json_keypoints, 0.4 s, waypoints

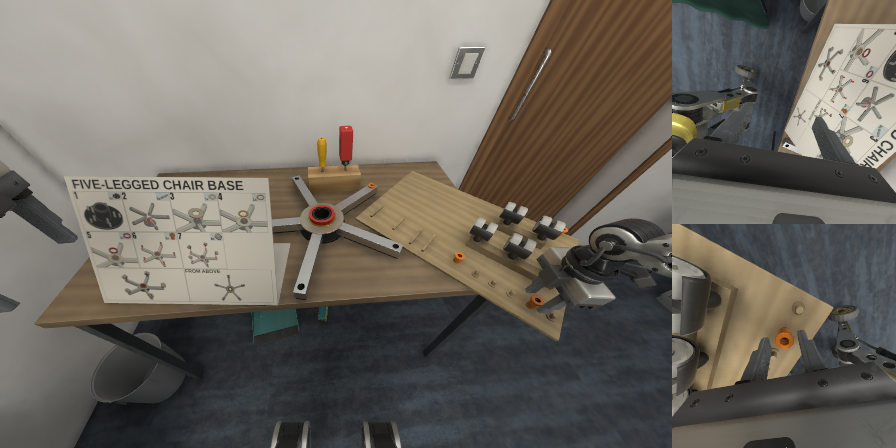R 352 -461 44, 1 1 -100, -100 5 -1, 38. L 269 360 303, 0 0 -100, 99 12 0, 84. Base. Head 0 46. Camera 120 0 528, 69 0 -72, 0 -100 0
{"right": {"points": [351.6, -461.4, 163.7, 381.0, -462.2, 43.9, 323.5, -459.1, 43.6]}, "left": {"points": [269.2, 359.4, 423.2, 320.9, 365.9, 303.3, 217.6, 353.4, 303.2]}, "base": [0.0, 0.0, 0.000], "head": [0.001, 0.803]}

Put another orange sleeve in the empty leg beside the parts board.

{"right": {"points": [352.3, -460.5, 170.4, 363.1, -460.4, 50.4, 342.9, -459.3, 50.3]}}
